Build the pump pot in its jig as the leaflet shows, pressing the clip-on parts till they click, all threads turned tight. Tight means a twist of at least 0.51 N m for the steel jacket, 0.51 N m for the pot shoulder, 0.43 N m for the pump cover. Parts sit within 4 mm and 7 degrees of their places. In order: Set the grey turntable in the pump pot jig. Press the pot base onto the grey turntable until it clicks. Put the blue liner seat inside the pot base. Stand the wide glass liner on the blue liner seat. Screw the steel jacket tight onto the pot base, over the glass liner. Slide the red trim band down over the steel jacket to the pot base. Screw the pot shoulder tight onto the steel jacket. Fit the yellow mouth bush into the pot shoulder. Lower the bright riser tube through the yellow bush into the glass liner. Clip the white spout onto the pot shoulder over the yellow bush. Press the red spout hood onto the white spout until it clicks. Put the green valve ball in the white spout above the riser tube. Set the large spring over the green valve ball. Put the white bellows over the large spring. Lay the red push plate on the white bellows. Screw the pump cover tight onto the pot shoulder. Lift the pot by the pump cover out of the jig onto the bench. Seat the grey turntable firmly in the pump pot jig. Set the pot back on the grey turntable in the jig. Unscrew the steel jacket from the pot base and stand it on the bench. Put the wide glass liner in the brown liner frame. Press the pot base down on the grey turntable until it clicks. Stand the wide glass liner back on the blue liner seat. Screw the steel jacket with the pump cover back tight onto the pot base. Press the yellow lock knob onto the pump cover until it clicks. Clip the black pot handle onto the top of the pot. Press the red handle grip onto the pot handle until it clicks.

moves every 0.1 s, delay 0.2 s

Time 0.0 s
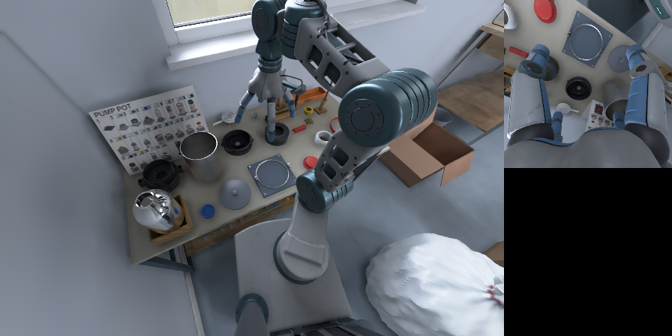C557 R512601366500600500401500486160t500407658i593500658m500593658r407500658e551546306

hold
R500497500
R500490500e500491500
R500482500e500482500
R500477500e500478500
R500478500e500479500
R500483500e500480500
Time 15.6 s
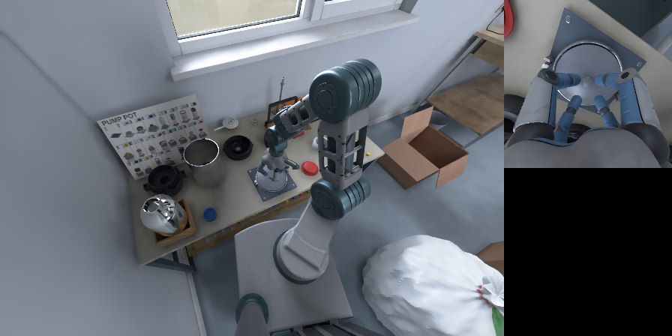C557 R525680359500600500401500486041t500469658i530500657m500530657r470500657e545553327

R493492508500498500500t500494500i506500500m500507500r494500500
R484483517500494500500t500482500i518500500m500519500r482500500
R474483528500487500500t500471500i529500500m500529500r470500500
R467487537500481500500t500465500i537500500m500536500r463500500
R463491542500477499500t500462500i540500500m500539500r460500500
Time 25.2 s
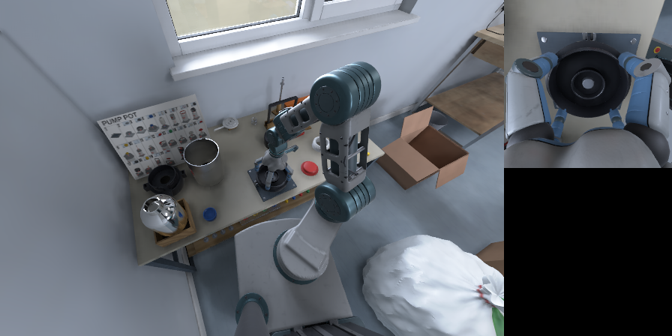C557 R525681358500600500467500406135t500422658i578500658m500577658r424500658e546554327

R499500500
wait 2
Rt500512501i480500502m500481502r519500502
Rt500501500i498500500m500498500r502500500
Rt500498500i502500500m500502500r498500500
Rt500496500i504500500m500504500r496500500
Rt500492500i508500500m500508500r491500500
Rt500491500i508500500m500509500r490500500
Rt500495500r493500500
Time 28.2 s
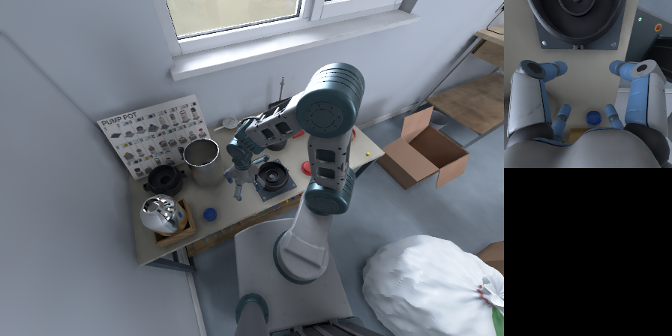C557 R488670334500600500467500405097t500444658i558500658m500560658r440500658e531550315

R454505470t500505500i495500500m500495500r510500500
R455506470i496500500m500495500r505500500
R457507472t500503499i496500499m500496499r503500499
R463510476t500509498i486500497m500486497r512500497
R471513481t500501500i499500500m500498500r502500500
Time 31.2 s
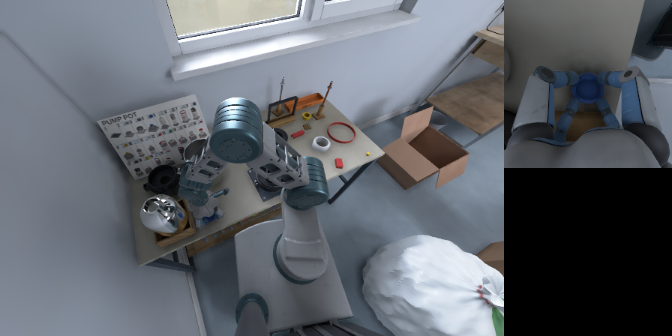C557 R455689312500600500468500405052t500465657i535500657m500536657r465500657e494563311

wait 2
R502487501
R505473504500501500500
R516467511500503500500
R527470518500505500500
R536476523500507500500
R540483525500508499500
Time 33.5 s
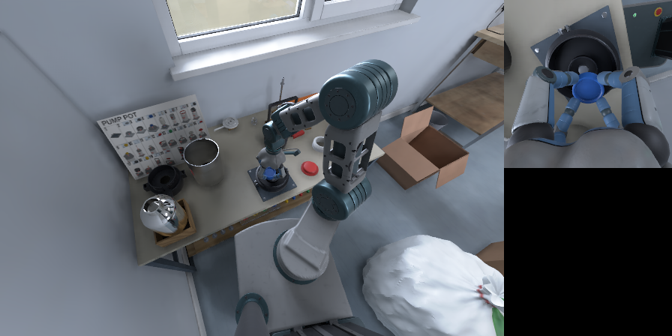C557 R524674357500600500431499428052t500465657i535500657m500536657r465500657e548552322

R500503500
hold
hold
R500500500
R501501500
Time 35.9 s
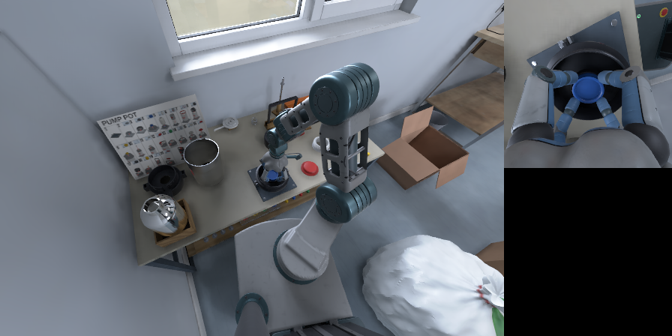C557 R525683358500600500430500428057t500462657i538500657m500538658r463500657e545555328

Rt500494501
Rm500502500
R500495500
R500486500r499500500
R500481500
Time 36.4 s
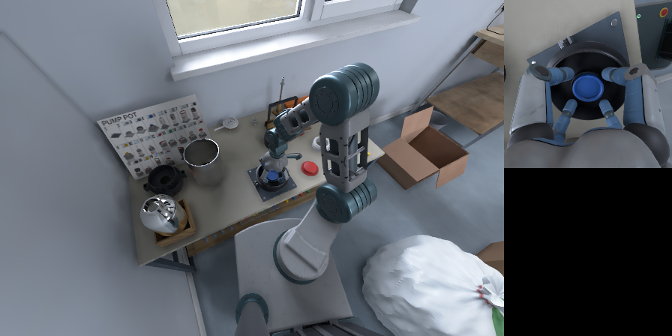C557 R525682358500600500430500428073t500454658i546500657m500546658r455500658e546555327

R500482500
R500488500500500499500
hold
hold
hold
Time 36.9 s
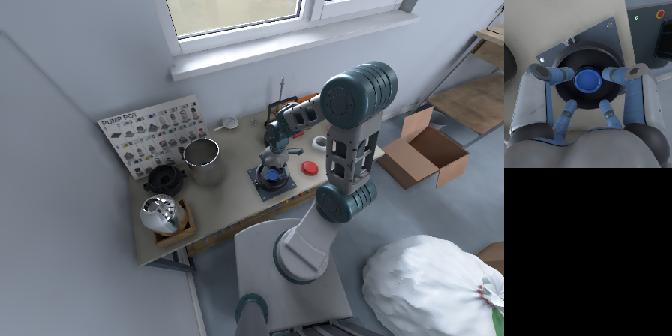C557 R525675358500600500430500428073t500454658i546500657m500546658r454500658e549552322

R490494491t500498500i502500500m500502500r498500500
R480488481
R470482472
R464479467e501494477
R460478464
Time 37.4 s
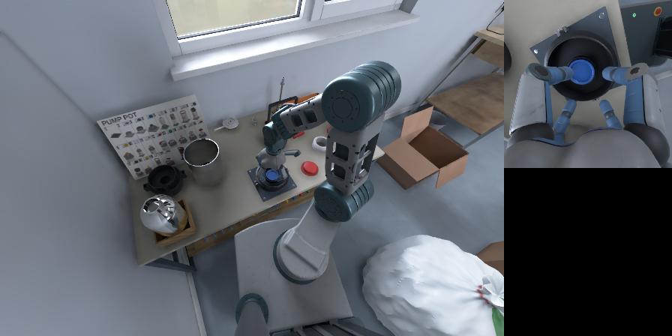C557 R518670351500600501430501428076t500453658i547500657m500547658r453500658e548549316

R459477464
R457477466
R456477466
R457477467
R456477468
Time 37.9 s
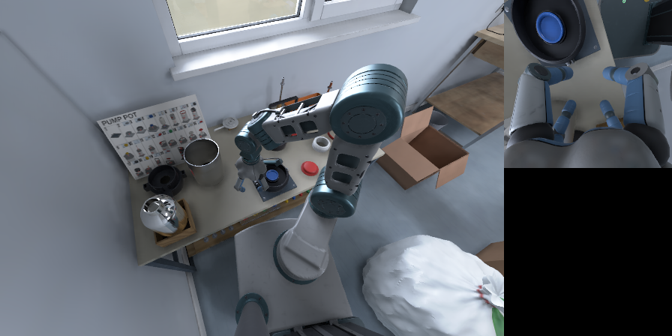C557 R495658333501600501430501428076t500452658i547500657m500547658r453500658e546547309

R454477470
R453476471
R453476474
R452477476
R450477479
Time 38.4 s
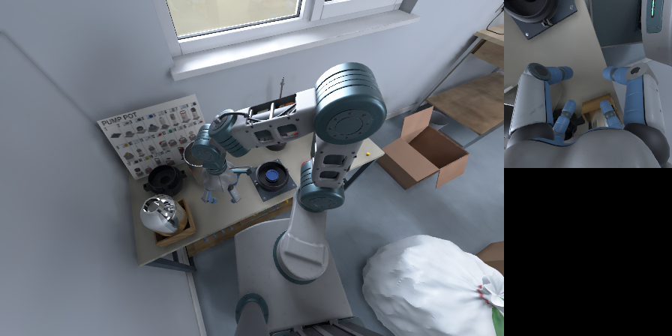C557 R471645317501600501430501428076t500452658i547500657m500547658r453500658e535547309

R448477481
R447478485
R447478488
R447480490
R447482490
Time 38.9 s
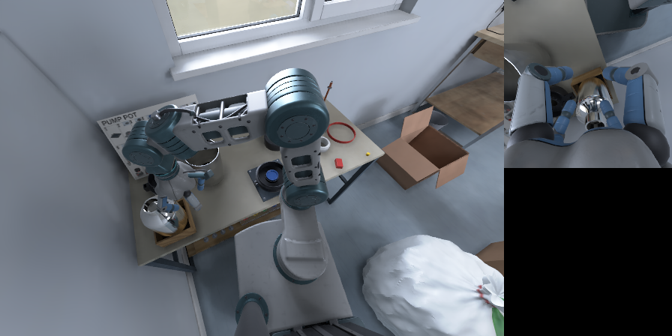C557 R443632307501600500430501428076t500452658i547500657m500548658r453500658e513550309

R451488491
R459494492
R472504495
R485512498
R494510500
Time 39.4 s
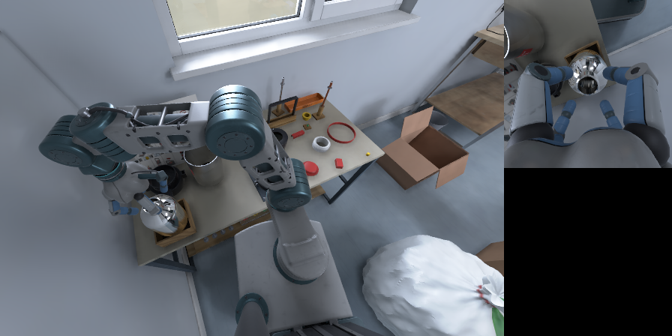C557 R420627302501600500430501428076t500452658i547500657m500548658r453500658e492555306

hold
hold
hold
R501508502
R502516503
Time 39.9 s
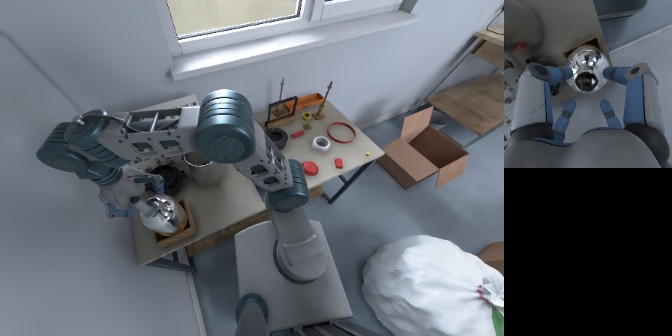C557 R419630302501600500430500428076t500452658i547500657m500548658r453500658e490556306

R502520503
R501519501
R501516500500500501500
R501513500
R500507500
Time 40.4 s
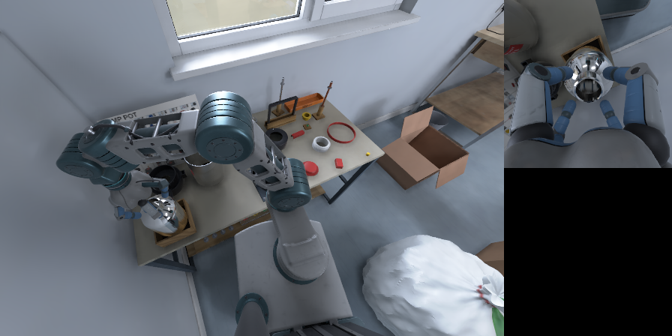C557 R419639303500600500430500428076t500452658i547500657m500548658r453500658e489557306

R500502500
hold
hold
hold
Rt500506500i494500500m500494500r506500500
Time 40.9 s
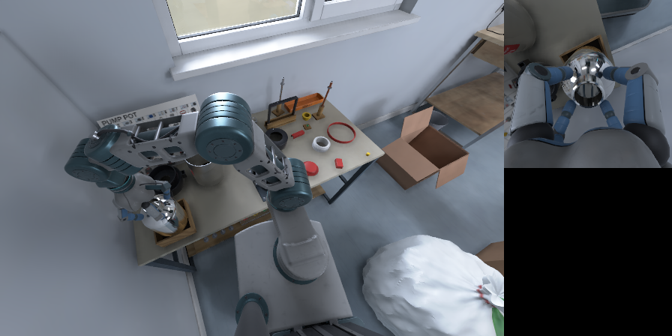C557 R419641303500600500430500428076t500452658i547500657m500548658r453500658e489557306

Rt500512500i488500500m500488500r512500500
Rt500512500m500488500r512500500
Rt500513500i488500500m500487500r513500500
Rt500502500i499500500m500498500r502500500
Rt500507497i490500497m500488496r511500496
Rt500513494i479500492m500478491r521500491
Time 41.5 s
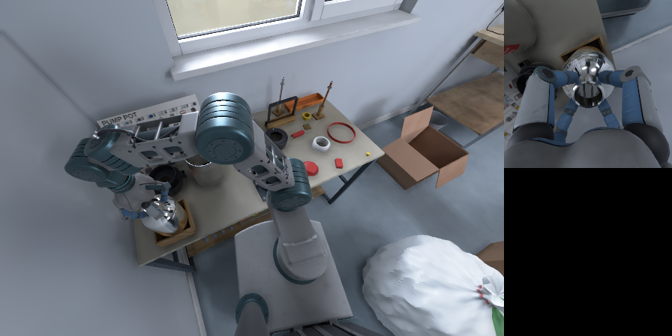C557 R419641303500600500430500428053t500465658i536500658m500537658r464500658e489557306

Rt500518492i473500488m500471487r528500487
hold
Rm500473488r526500489
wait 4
R500498500
hold
hold
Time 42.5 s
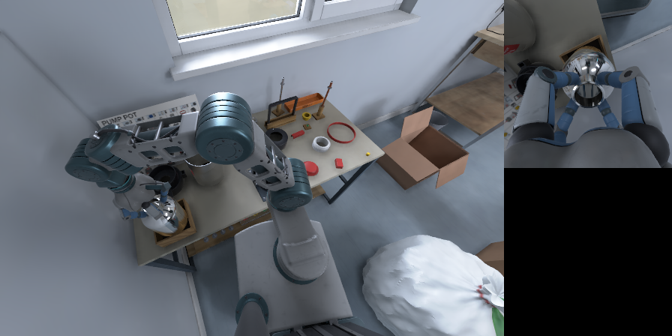C557 R419641303500600500430500428050t500466657i535500657m500535657r466500657e489557306

hold
R500486500
R501472501
R504461502
R510457504
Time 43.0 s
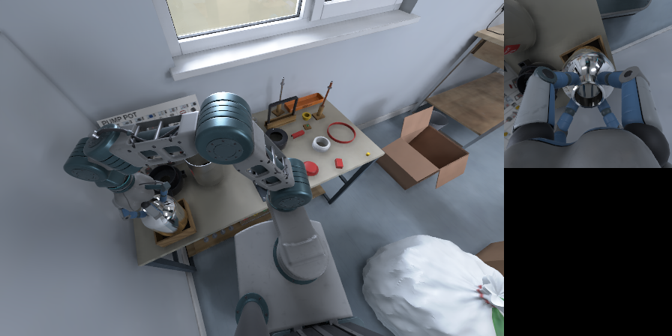C557 R419637303500600500430500428050t500466657i535500657m500535657r466500657e491556306

R523466512
R537480520
R545489523
R545492523
R544494523
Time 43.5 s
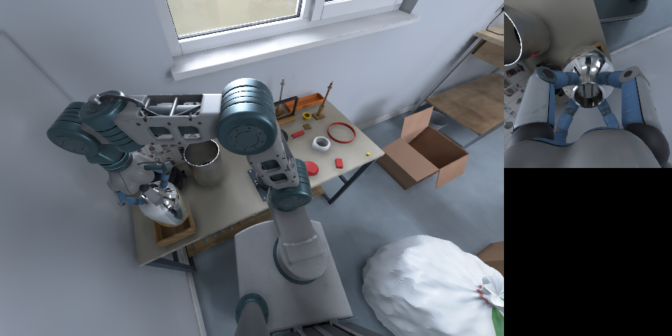C557 R431621309499600500430500428050t500466657i535500657m500535657r466500657e506550309

R545495524
R545496523
R545496523
R545496523
R545497524
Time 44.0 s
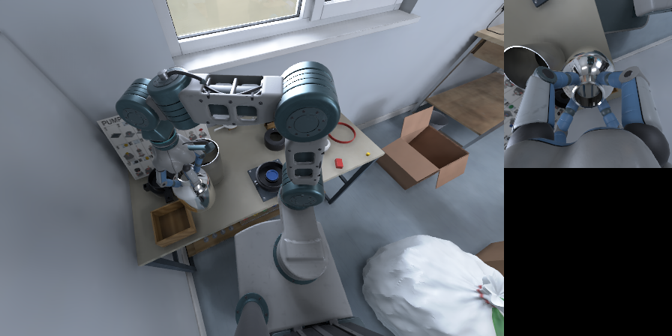C557 R455619322499600500431500428050t500466657i535500657m500535657r466500657e529547311

R544497524
R544498523
R545498523
R545498523
R545498524
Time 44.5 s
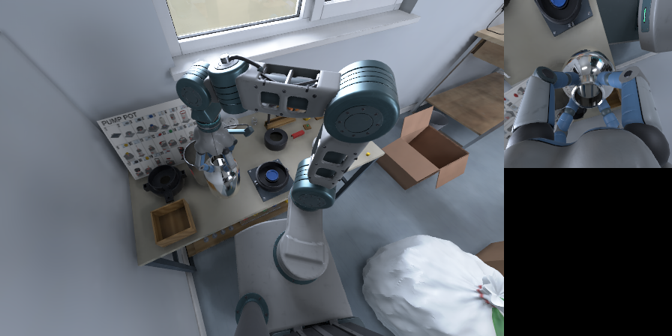C557 R479619334499600500431499428050t500466657i535500657m500535657r466500657e548546307

R544499523
R544500523
R544500524
R545501524
R544503522
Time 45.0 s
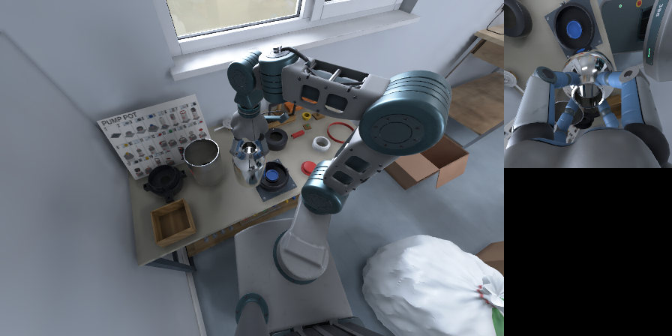C557 R503619347499600500431499428050t500466657i535500657m500535657r466500657e560546301

R539506520
R531509517e507499500
R520512511
R511514505
R503509502
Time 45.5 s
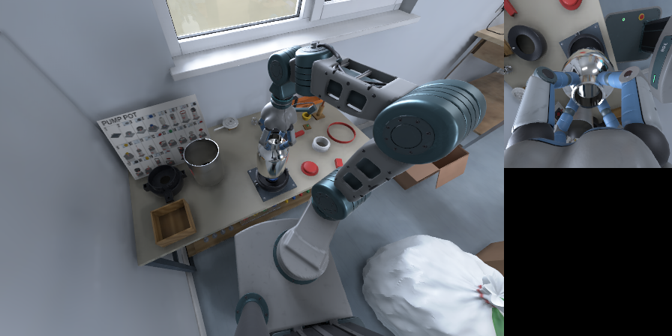C557 R524623358500600500430499428050t500466657i535500657m500535657r466500657e564546299

hold
Rt500516494m501472487
hold
hold
hold
